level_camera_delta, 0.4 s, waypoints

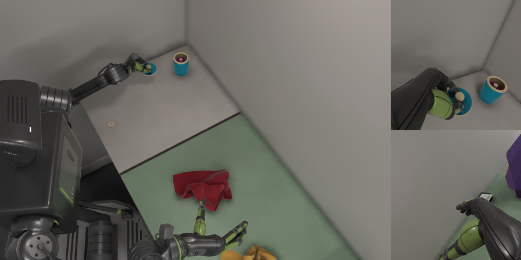R 88 872 264, 44 33 84, 88 5 -48, 96, tips 15 -12 123, 21 106 124, 4 106 125, -13 107 122, -28 104 102. L -183 1190 1011, 65 72 24, 35 0 -94, 7, tips 15 -32 124, 16 -63 125, 7 -44 68, -10 -40 60, -21 -40 54. Base. Camera 2118, 2 86 51, 100 -2 0

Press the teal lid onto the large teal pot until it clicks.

R501501501500500500500 L570489545500509499493t501488496i501512497m500500495r500499497l500499497 B500500500
